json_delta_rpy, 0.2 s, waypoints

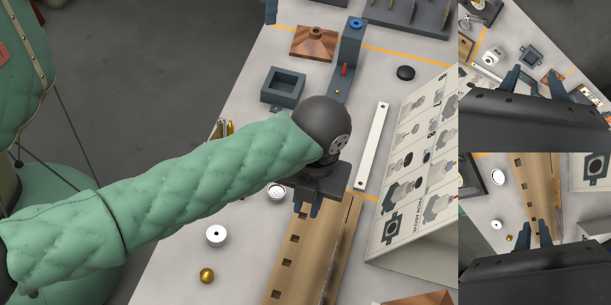R 820 -180 946, 0 0 -100, 100 -4 0, 17. L 643 185 1041, 0 0 -100, -44 90 0, 56. Camera 886 -810 1873, -19 59 -78, 95 31 0

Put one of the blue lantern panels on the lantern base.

{"right": {"position": {"x": 40.3, "y": -25.8, "z": -13.7}, "rotation": {"roll": -0.5, "pitch": -0.1, "yaw": 1.0}}, "left": {"position": {"x": -0.1, "y": -0.1, "z": 0.3}}}
